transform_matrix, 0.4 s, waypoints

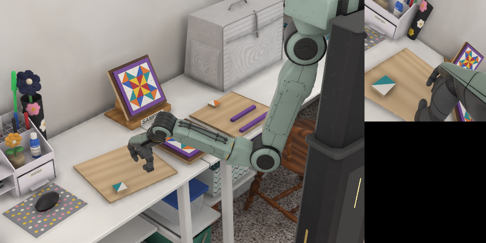R 507 290 55, 0 -1 -100, 100 -5 0, 26, tips 22 25 128, 22 87 130, 8 53 89, -14 49 79. Base. Camera -896 1241 1283, 66 -54 -53, -63 -78 1
matrix: 0.053 0.999 0.003 0.507 0.999 -0.053 -0.010 0.290 -0.010 0.004 -1.000 0.055; gripper: 0.026; thumb: 0.022 0.025 0.128; index: 0.022 0.087 0.130; middle: 0.008 0.053 0.089; ring: -0.014 0.049 0.079
base: 0.000 0.000 0.000

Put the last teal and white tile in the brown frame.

matrix: 0.114 0.994 -0.002 0.488 0.994 -0.114 -0.001 0.394 -0.001 -0.002 -1.000 0.036; middle: 0.008 0.053 0.090; ring: -0.013 0.049 0.079
